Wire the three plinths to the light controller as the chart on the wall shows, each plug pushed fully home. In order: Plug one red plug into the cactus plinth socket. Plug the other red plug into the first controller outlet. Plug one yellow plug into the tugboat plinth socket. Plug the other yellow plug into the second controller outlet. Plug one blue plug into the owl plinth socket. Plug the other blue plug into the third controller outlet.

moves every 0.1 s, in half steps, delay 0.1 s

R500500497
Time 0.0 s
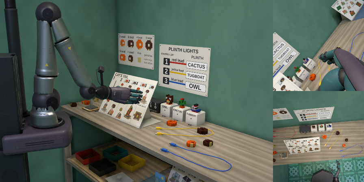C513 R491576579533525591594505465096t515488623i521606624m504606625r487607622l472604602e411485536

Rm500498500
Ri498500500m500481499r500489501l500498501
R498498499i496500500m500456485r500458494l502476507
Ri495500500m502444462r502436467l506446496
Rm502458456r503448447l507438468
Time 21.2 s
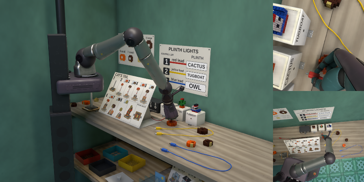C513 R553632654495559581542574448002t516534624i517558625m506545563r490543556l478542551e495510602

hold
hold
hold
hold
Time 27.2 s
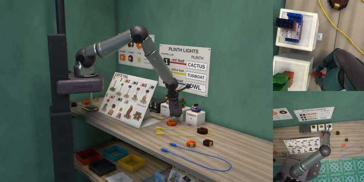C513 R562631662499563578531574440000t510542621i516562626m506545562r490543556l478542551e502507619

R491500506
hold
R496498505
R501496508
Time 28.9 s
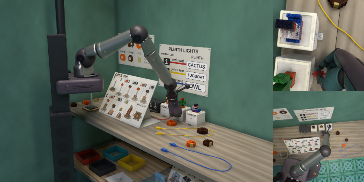C513 R563631663503561579531574441000t507545620i515564626m506545562r490543556l478542551e502507618

R491494509t500498500i500502500
R488498503502496497500t501496500i500503499
R489502492504490495500t503491502i500502499m500500502r500499502l500499501
R491508486505484494500t505488503i500500499m500499507r500497503l500500503
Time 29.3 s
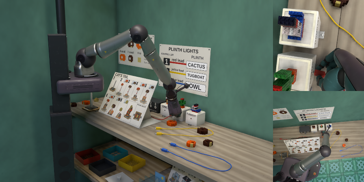C513 R562630664503561579533575442000t507542620i515569626m506545562r490543556l478542551e502507617

R494510481506480492500t506490503i501499499m500498508r500498506l500499504
R496512482506478492500t505493503i501496500m500499506
R497506488i500496500m500501504r500500503l501498505
R496502495502492497500m500501503r500500502
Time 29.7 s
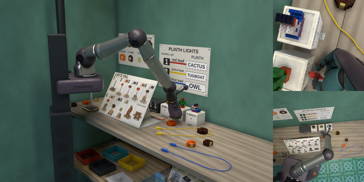C513 R561632661496558581543575449010t513530624i515567626m506543570r490540562l478541555e500512609

Rt501499500r500500502
Rm500500502r500500502l500500502
Rm500500502r500500502l500500501
Rt501505500i501495500r500500502
Rt500504500
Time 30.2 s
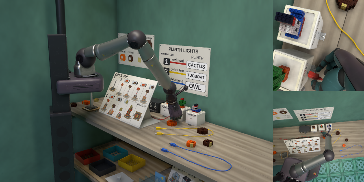C513 R561632661495558582544575450011t515529624i515565626m507544573r490540565l479539559e499513606

R498500499t500504500i500494500
Rt500504500i500495500
Rt500504500i500495500
Rt500499500
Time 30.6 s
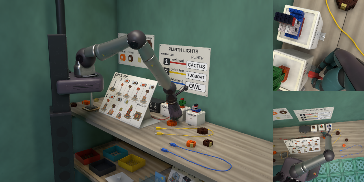C513 R561633660495558582544575450004t515533624i516559626m507544574r490540566l479539559e499514606

R499498502t502514495i503485494m500500498r500500499l500500499
Rt504529487i506471485m500500497r500500497l500500497
Rt505540478i508463476m500500497l501500497
Rt505539479i508464477m500500497r500500497
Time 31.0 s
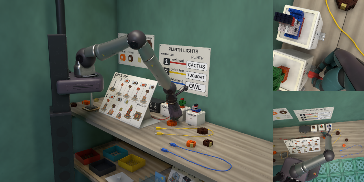C513 R561633660495558582544575450001t515534624i516557625m507544573r490540565l478539558e499514606

Ri508463477m500500497r500500497l501501498
Rm500500497l501501498
R499498502499502502500m500500497r500500497l500500498
R498494506496504505500m500500497r500500497l500500498
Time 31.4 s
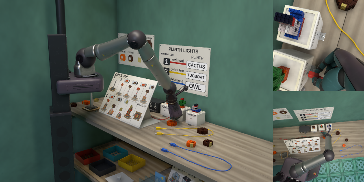C513 R561633660495558582544575450000t515536624i516557625m507544569r490540561l479540555e499514606

R499490512493508507500
R499488514493510507500t506537480m500500497r500501498l500501498
R503488517494510505500e509480536
R505490516495510506500
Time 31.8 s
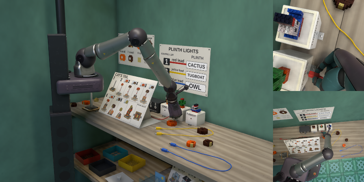C513 R561632661496560580539574446000t514537623i516557625m507544566r490540558l479540553e501510611

R507490517495508504500t506535481m500501498r499501499l500501499
R509492519
R510492520
Rt508533482r500501499
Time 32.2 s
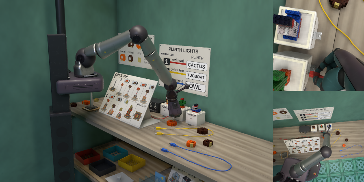C513 R561631662498563578533574441000t513538623i516559626m507545564r490541557l478542552e502508616

Ri509459475l500500499
Rt508533482r500501499
hold
hold
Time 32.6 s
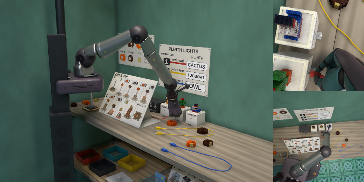C513 R561631662498563577533574441000t512540622i515560626m507545563r490542556l478542551e502507617

R501502508507502493500
R496506502511504488500
R493508500
R493504500
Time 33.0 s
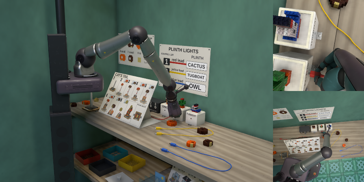C513 R561632662501561580535574443000t512540622i515560626m507545563r490543556l478542551e501508614

R494500501502500497500
R496498502
R500496507
R503494510
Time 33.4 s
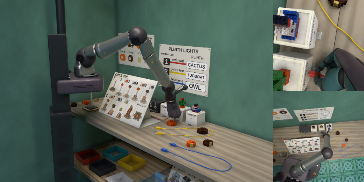C513 R560632662503559580536575444000t512540622i516560626m507545563r490543556l478542551e501509612

R507492515501500498500
R507492517
R509492519
R510492520502498497500
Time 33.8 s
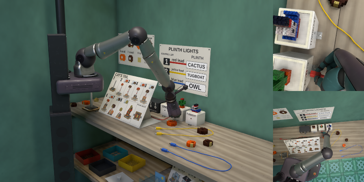C513 R561632662503559580535575444000t511540622i515561626m507545563r490543556l478542551e501509612

R514492522
R514492522
hold
R509492519
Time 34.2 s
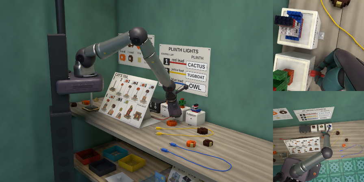C513 R562632663502559581536575444000t511542621i515562626m507545563r490543556l478542551e501510613

hold
hold
hold
R503494512t507523489i507465484
R499494509t502508497i502487496
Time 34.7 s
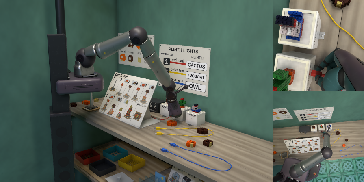C513 R562631663502559580536575444000t510543621i515563626m507545563r490543556l478542551e501509614

R494494505t500499500i500501500
R492494501t500497500i500503500
R492492497t500494500i500503499
R493488490t502479502i500512498m500498503r500500503l501499504
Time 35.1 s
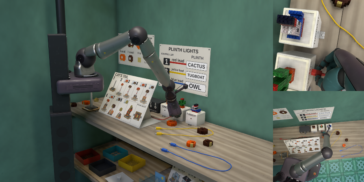C513 R561631664503559581537575444001t510541621i515568627m507545563r490543556l478542551e501509613

R494480478t503480503i500512498m500499503r500499504l500499503
R495468469498498499500t504484503i501510499m500500506r500498507l501498506
R492446474493494500500t503492501i500501500m499500506r500499504l500499503
R483422490486486499500i500497501m499500506r500500504
